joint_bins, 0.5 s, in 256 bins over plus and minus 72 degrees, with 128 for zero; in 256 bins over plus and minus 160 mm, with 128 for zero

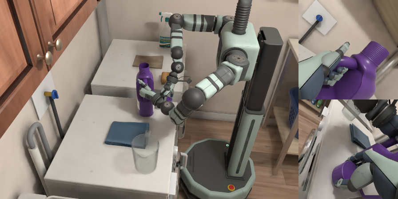R joints 95 3 68 107 39 26 -50, 378 130 42, -3 2 -100, 55 83 0, 47, tips 13 9 104, 19 66 105, 4 70 105, -10 67 102. L joints 95 54 24 111 -71 4 -14, 500 162 194, 24 -96 14, -97 -25 -5, 0, tips 56 -80 67, 18 -29 56, 5 -27 48, -9 -25 44. Torso joints 768. Camera 307 1347 1068, 11 -76 -64, -99 -14 0

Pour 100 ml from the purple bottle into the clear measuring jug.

124 128 125 126 124 130 124 108 123 90 149 129 150 136 128 142 132 127 134 129 128 128 128 128 128 128 128 0 128 128 128 128 128 128 128 128 128 128 128 128 128
